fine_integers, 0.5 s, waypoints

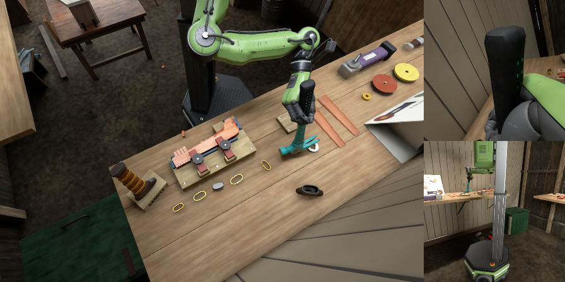R 396 -555 1044, 65 -46 -60, -60 -80 -4, 0, tips 16 42 119, 22 50 121, 7 53 121, -10 44 56. Base. Camera 212 -961 1623, -12 42 -90, 97 26 -1
39599,-55503,104412,24619,-8564,12562,0,1603,4194,11905,2183,5040,12084,718,5276,12059,-1003,4352,5577,0,0,0

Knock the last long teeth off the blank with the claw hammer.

39454,-55445,109986,24751,-8641,12515,0,1881,6908,10623,1878,3257,11259,446,3740,11403,-1000,4264,5572,8,0,-7
